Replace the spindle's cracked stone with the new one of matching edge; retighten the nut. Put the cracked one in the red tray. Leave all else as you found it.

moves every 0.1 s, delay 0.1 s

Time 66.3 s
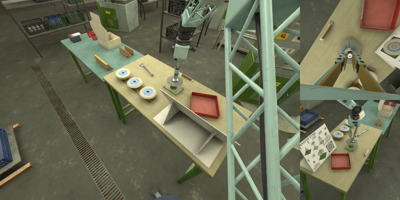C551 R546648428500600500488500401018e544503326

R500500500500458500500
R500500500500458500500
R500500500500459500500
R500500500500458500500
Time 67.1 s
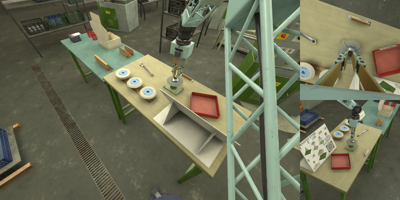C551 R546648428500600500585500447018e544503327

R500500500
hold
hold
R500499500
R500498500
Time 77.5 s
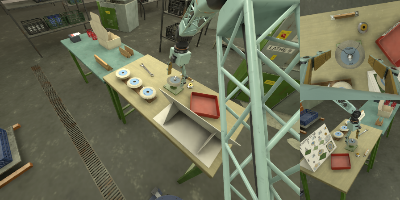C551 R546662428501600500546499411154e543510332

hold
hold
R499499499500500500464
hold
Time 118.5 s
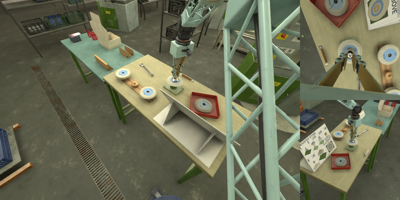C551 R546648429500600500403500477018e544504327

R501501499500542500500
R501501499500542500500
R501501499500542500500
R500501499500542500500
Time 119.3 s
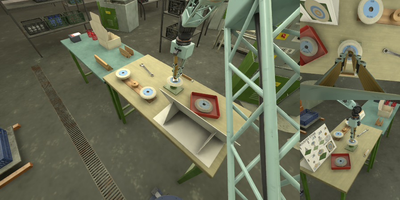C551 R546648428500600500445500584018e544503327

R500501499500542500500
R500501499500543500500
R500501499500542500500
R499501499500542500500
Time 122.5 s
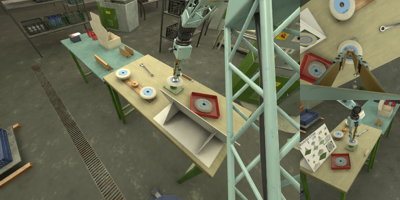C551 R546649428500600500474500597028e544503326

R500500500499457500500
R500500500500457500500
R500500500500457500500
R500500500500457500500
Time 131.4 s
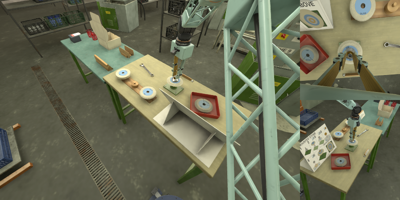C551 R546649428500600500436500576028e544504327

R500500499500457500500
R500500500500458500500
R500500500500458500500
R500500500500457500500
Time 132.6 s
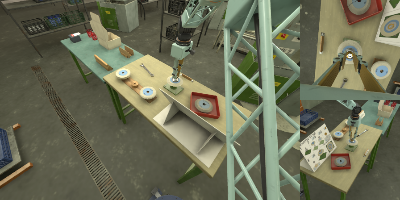C551 R546649428500600500446500416028e544504327

R500500500500457500500
R500500500500457500500
R500500500500457500500
R500500500500457500500
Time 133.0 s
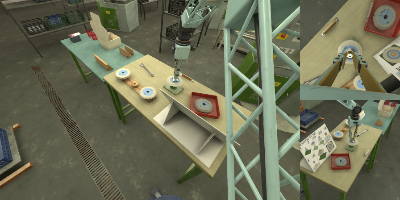C551 R546649428500600500505500400028e544504327

R500500500500457500500
R500500500500458500500
R500500500500464500500
R500500500500479500500
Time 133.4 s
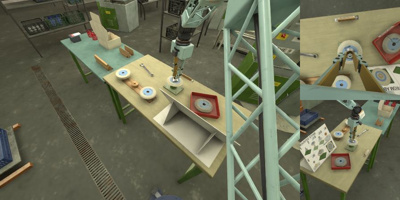C551 R546649428500600500560500420028e544504327

hold
hold
R500500500500501500483
hold
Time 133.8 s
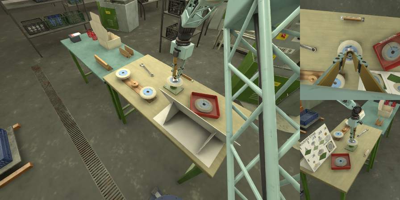C551 R546649428500600500565500424027e544504327

hold
hold
hold
R500500500500500500492
R500500500500506500500
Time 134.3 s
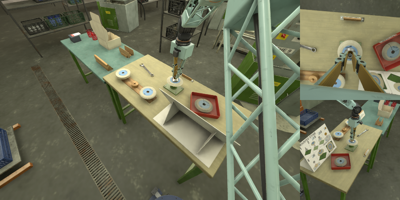C551 R546649428500600500564500423018e544504327

R500500500500522500500
R500500500500537500500
R500500500500543500500
R500500500500543500500
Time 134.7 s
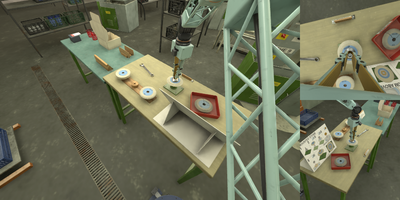C551 R546649428500600500525500403018e544504327

R500500500500543500500
R500500500500543500500
R500500500500543500500
R500500500500543500500
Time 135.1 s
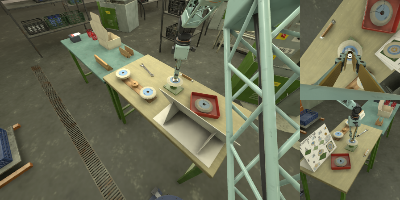C551 R546649428500600500464500407018e544504327

R500500500500542500500
R500500500500542500500
R500500500500543500500
R500500500500543500500
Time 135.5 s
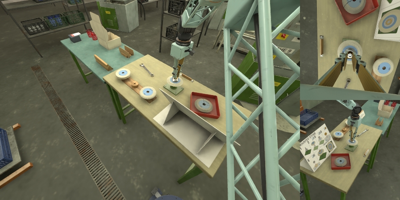C551 R546649428500600500416500445018e544504327

R500500500500543500500
R500500500500543500500
R500500500500543500500
R500500500500543500500
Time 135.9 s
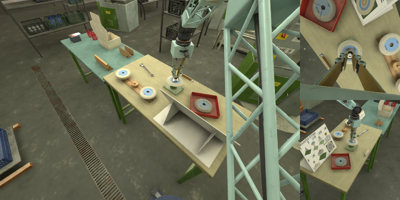C551 R546649428500600500400500504018e544504327

R500500500500542500500
R500500500500542500500
R500500500500543500500
R500500500500543500500
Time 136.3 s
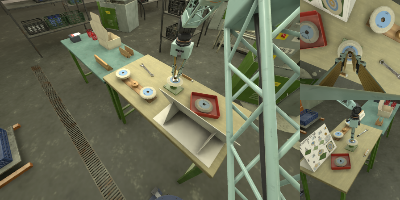C551 R546649428500600500421500562018e544504327

R500500500500543500500
R500500500500543500500
R500500500500543500500
R500500500500543500500
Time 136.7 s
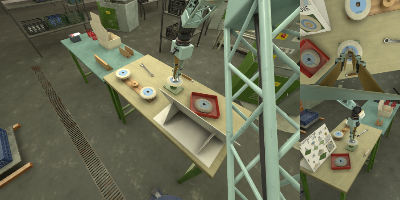C551 R546649428500600500472500596018e544504327

R500500500500543500500
R500500500500543500500
R500500500500543500500
R500500500500543500500
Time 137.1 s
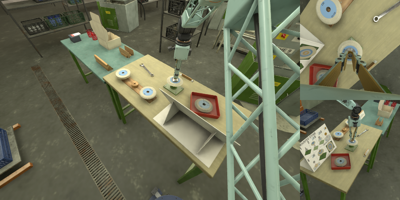C551 R546649428500600500534500594018e544504327

R500500500500543500500
R500500500500542500500
R500500500500542500500
R500500500500543500500
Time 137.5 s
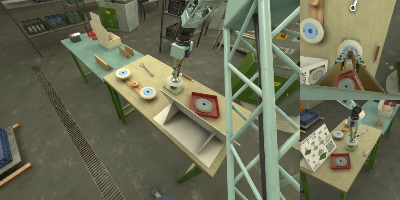C551 R546649428500600500582500557018e544504327

R500500500500543500500
R500500500500531500500
R500500500500514500500
hold
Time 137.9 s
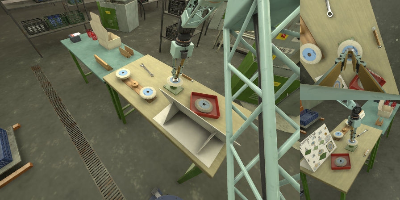C551 R546649428500600500599500517018e544504327

hold
R500500500500500500510
hold
hold
hold
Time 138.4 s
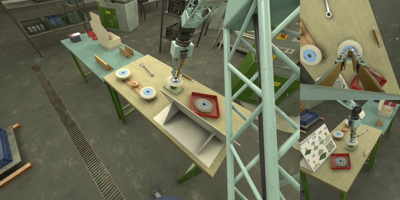C551 R546649428500600500599500517028e544504327

R500500500500494500500
R500500500500479500500
R500500500500465500500
R500500500500458500500
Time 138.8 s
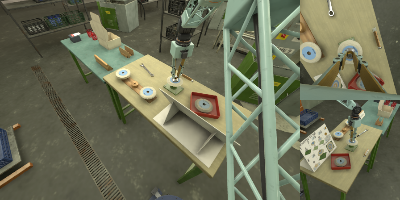C551 R546649428500600500593500536028e544504327

R500500500500457500500
R500500500500457500500
R500500500500457500500
R500500500500457500500
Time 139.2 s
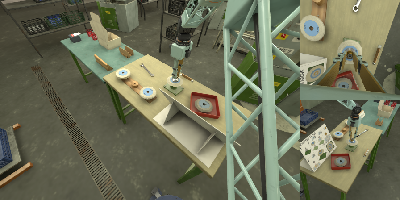C551 R546649428500600500555500583028e544504327

R500500500500457500500
R500500500500457500500
R500500500500457500500
R500500500500457500500
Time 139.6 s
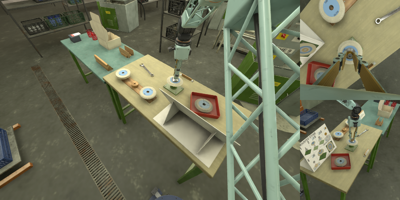C551 R546649428500600500496500600028e544504327

R500500500500457500500
R500500500500457500500
R500500500500457500500
R500500500500457500500
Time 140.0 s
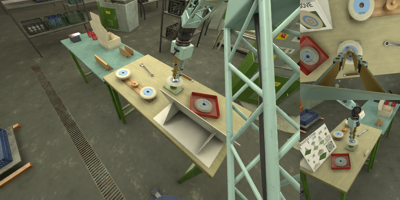C551 R546649428500600500438500578028e544503327

R500500500500458500500
R500500500500458500500
R500500500500457500500
R500500500500457500500
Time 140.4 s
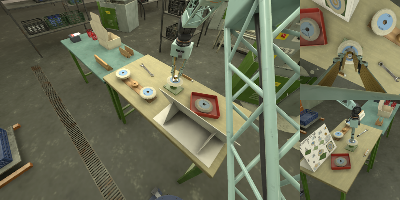C551 R546649428500600500406500535028e544503327

R500500500500457500500
R500500500500457499500
R500500500500457499500
R499500500500457500500
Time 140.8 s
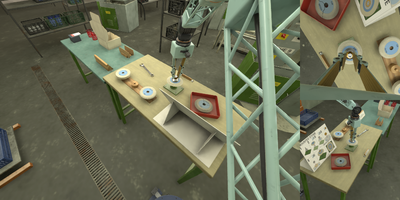C551 R546649428500600500406500466028e544504327

R500500500500457500500
R500500500500458500500
R500500500500458500500
R500500500500457500500
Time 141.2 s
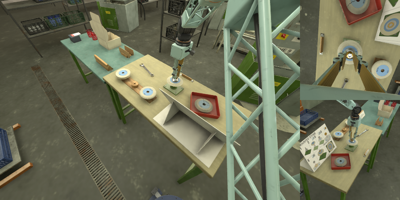C551 R546649428500600500443500418028e544504327

R500500500500457500500
R500500500500457500500
R500500500500457500500
R500500500500457500500
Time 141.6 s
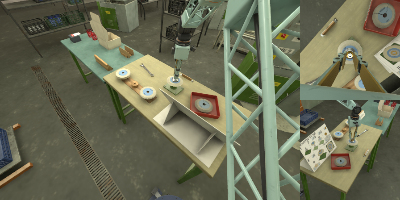C551 R546649428500600500502500400028e544504327

R500500500500458500500
R500500500500458500500
R500500500500468500500
R500500500500484500500
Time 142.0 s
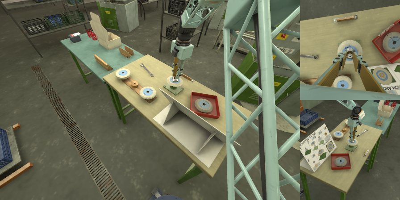C551 R546649428500600500559500419028e544504327

hold
R500500500500500500483
hold
hold
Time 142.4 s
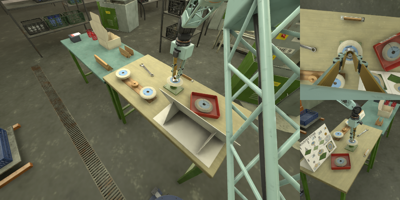C551 R546649428500600500565500424025e544504327

hold
hold
R500500500500511500492
R500500500500528500500
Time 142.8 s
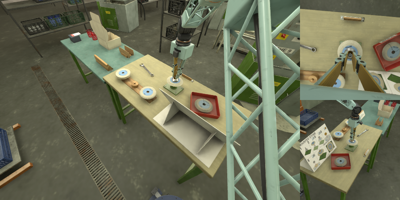C551 R546649428500600500564500423018e544504327

R500500500500539500500
R500500500500543500500
R500500500500543500500
R500500500500543500500
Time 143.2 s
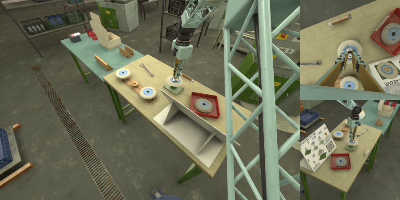C551 R546649428500600500513500401018e544504327

R500500500500543500500
R500500500500543500500
R500500500500543500500
R500500500500543500500
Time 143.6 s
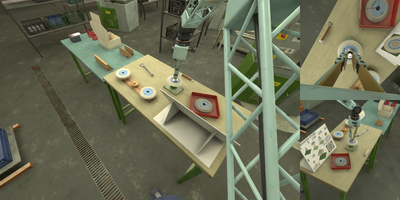C551 R546649428500600500453500412018e544504327

R500500500500542500500
R500500500500543500500
R500500500500543500500
R500500500500543500500
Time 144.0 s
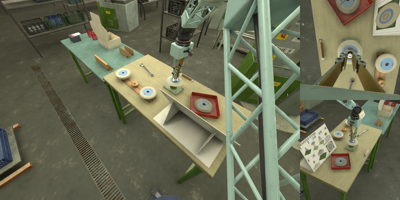C551 R546649428500600500410500456018e544504327

R500500500500542500500
R500500500500543500500
R500500500500543500500
R500500500500543500500
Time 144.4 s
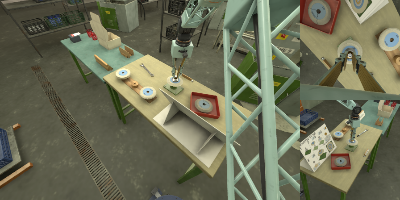C551 R546649428500600500401500517018e544504327

R500500500500543500500
R500500500500543500500
R500500500500543500500
R500500500500543500500
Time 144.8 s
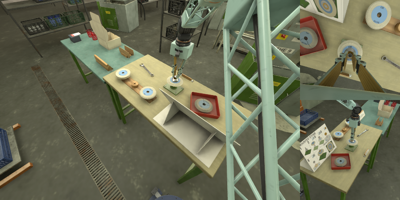C551 R546650428500600500430500571018e544504327

R500500500500543500500
R500500500500542500500
R499500500500542500500
R499500500500543500500
